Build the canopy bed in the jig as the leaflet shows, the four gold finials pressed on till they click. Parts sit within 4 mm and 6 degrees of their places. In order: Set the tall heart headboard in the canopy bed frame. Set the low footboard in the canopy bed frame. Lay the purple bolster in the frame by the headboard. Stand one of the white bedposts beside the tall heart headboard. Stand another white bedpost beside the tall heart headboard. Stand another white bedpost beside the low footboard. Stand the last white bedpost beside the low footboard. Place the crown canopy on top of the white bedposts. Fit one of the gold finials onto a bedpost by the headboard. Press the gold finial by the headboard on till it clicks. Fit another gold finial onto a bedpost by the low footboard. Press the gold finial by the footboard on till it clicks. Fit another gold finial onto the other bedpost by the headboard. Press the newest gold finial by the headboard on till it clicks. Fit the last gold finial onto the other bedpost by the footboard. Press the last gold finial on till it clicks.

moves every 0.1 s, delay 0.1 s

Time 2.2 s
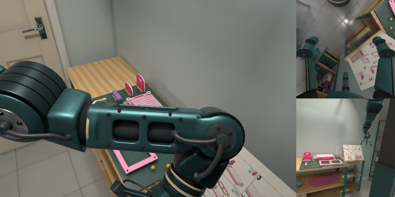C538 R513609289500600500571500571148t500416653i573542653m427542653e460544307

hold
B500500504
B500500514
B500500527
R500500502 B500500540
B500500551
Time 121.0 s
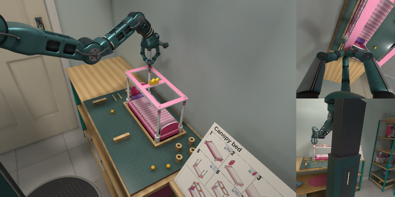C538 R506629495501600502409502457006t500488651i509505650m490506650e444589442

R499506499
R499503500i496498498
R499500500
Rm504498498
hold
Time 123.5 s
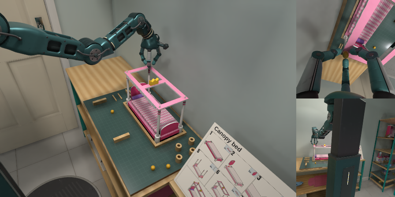C538 R505631495500600500409500458028t500478652i519511652m480511652e444590442

Rt500504500m504497500
Rt500504500i496498500m505497500
Rt500504500i496498500
Rt500501500i498499499m503498499
Rt500508496i490494494m511494494
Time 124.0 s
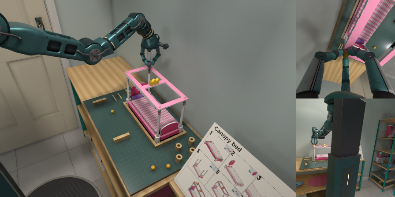C538 R505631495500600500409500458016t500484652i514508653m486508653e444590442

Rt500513493i483490489m518490489
Rt500514493i483490490m517490489
Rt500514493i482490490m518490489
Rt500515492i482490489m518489488
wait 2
R500498500
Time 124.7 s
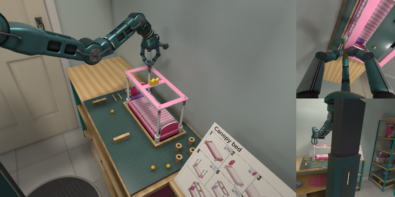C538 R505631495500600500409500458011t500485651i512507651m488507651e444590442

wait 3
Ri483490489m517489489
hold
hold
R499502500
R499504500
R500503500
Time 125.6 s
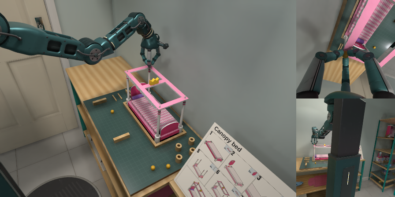C538 R505631495500600500409500458011t500485651i512507651m488507651e444590442

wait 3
Rt500511494i487492492m513492492
Rt500504498i496497498m505497498
Rt500499500i501500500m499500500
Rt500499500
Rt500498500i501501500m499501500
Rt500498500i502501500m498501500
Rt500494500i505503500m494503500
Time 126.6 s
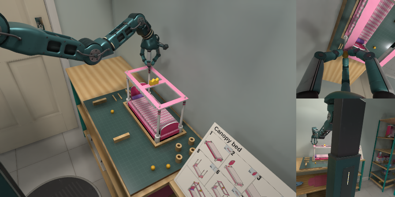C538 R505631495500600500409500458017t500482652i514508652m486508652e444590442

Rt500492500i507504500m492504500
Rt500494501i506504501
hold
R500498500m498501501
R500489500i501501500
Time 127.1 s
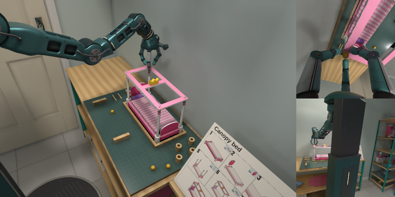C538 R505631495500600500409500458032t500475653i521512652m479512652e444590442

R498480499
R486482491500501500500
R472488482
R461497476500502500500
R456502472500503499500t500499500
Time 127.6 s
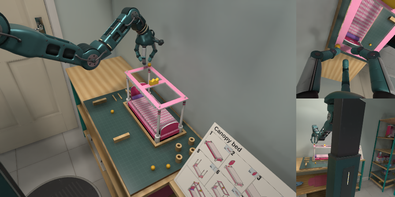C538 R497624490501600501409501459033t500475653i522512652m478513653e441595440

R455505470
R454506471500502500500
R454506471
R455507471499502501500
R458514473499503501500
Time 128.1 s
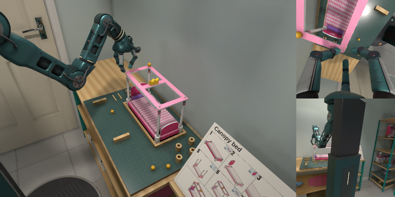C538 R472626474503600502407504462034t500474653i522512652m478513653e426614430

R464525477499503501500
R476538485499503501500
R489548492499503501500
R495553495499503501500
R495552496499503501500
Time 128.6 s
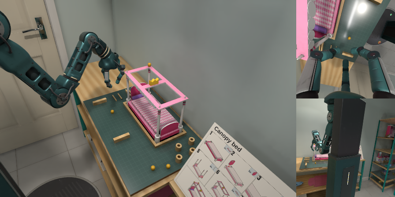C538 R458648465502600501405502468034t500474653i522512652m478513653e409627414

R495547497500503501500
R496542497
R496538497500502500500
R497533497500502500500
R498527498500501500500
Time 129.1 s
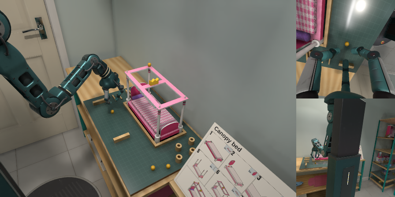C538 R456671463500600500404500473034t500474653i522512652m478513653e402630406

R498523498500501500500
R498518498500501500500
R499513499500501500500
R499507500
hold
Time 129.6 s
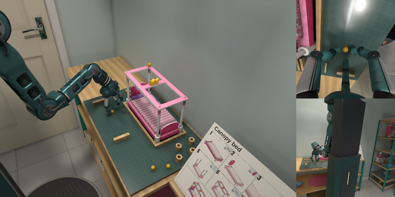C538 R455680462500600500403500474034t500474653i522512652m478513653e401630404

R500500500
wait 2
R501507499
R502514499
R501515499
R500512500
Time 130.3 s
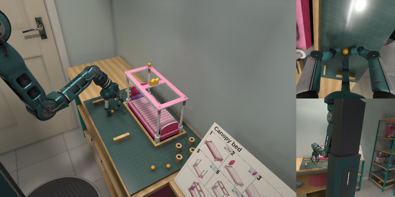C538 R456683462500600500403500474034t500474653i522512652m478513653e401631404

R500507500
hold
hold
hold
Rt500506500i496498500m505497500
Rt500512500i491495500m510494500
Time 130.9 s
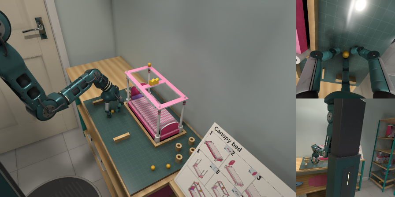C538 R456686462500600500403500474033t500475653i521512652m479512653e401631403

Rt500512500i490494501m510494500
Rt500504499i496498499m505497498
Rt500511495i486492493m515491492
Rt500513493i484491490m517490490
Rt500514493i483490490m517490490
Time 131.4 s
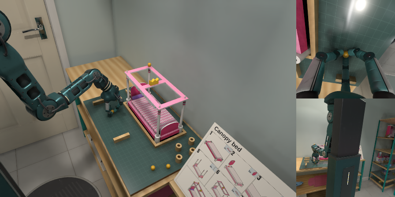C538 R456686462500600500403500474012t500486652i513508652m488507652e401631403

Rt500516491i479488487m520488487
R500495500i480488487
R500485500t500515492
R500473500
R500461500i486492491
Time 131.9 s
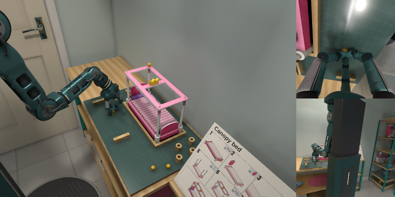C538 R456682462500600500403500474000t500492649i506504648m494503648e401631403

R500453500t500508496i488493493m513493492
R500449501t500494504i505503504m495503504
R503446503t500497502i502501502m499501502
R508446506499500501500t500503499i494497497m506496497
R513449510t500498501i503502502m497502502
